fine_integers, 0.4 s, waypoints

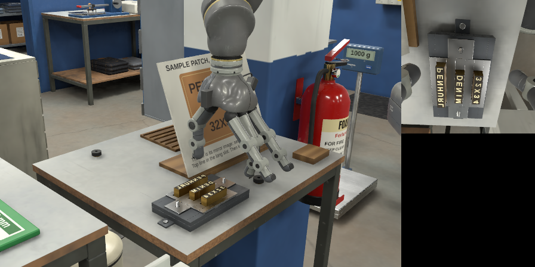R 466 -47 89, -1 1 -100, -82 57 1, 109, tips 0 -71 176, 30 125 157, 0 61 178, -30 125 157. Base. Camera 418 760 446, 11 -93 -35, -99 -12 1
46602,-4724,8867,14571,-27768,-166,10907,0,-7092,17614,3034,12497,15678,0,6145,17815,-3034,12475,15699,0,0,0

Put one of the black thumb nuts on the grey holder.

43923,-7552,8655,14774,-27683,-208,7839,0,-5791,17615,3034,12456,15751,0,4204,17216,-3034,12470,15713,23,1,-1
